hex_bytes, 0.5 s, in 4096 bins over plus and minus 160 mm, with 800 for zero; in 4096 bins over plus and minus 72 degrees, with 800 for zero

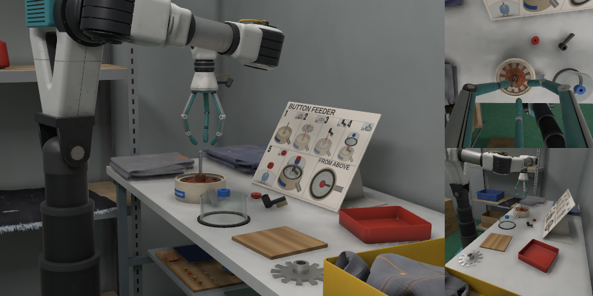R -53 292 1777, 0 100 -1, -8 -1 -100, 44, tips 0 -29 199, 25 14 200, -25 14 200. Base. Camera 467, 0 17 98, 100 0 0

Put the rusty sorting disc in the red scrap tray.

7B37C4819800800800BEC800800800800800800800800800800800800
